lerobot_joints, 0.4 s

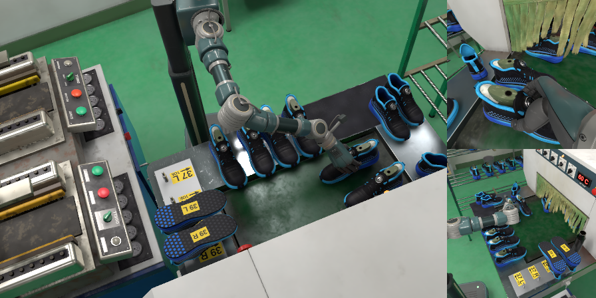R joints 77 83 -108 86 -150 32 -41, 548 -573 74, 59 19 -79, 23 -97 -6, 44, tips 12 9 125, 20 68 125, 3 69 126, -12 72 122, -27 79 109. Torso joints 714. Base. Camera 146 -1450 1711, -5 52 -85, 99 -9 -11
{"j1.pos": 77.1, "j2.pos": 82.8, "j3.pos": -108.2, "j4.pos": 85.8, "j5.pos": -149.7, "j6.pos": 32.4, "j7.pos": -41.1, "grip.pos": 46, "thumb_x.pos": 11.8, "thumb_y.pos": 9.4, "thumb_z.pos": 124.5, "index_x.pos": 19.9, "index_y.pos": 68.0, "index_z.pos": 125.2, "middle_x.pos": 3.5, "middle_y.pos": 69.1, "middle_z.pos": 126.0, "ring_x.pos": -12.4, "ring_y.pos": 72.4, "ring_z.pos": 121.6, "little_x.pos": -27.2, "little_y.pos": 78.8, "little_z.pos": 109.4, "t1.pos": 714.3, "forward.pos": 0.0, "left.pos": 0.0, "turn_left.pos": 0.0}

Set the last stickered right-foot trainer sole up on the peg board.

{"j1.pos": 81.9, "j2.pos": 94.5, "j3.pos": -102.2, "j4.pos": 95.7, "j5.pos": -137.0, "j6.pos": 41.7, "j7.pos": -41.3, "grip.pos": 29, "thumb_x.pos": 18.9, "thumb_y.pos": 42.5, "thumb_z.pos": 118.5, "index_x.pos": 19.9, "index_y.pos": 50.8, "index_z.pos": 119.9, "middle_x.pos": 4.2, "middle_y.pos": 58.4, "middle_z.pos": 122.0, "ring_x.pos": -12.3, "ring_y.pos": 65.9, "ring_z.pos": 120.6, "little_x.pos": -27.2, "little_y.pos": 78.2, "little_z.pos": 109.4, "t1.pos": 714.9, "forward.pos": 0.0, "left.pos": 0.0, "turn_left.pos": 0.0}
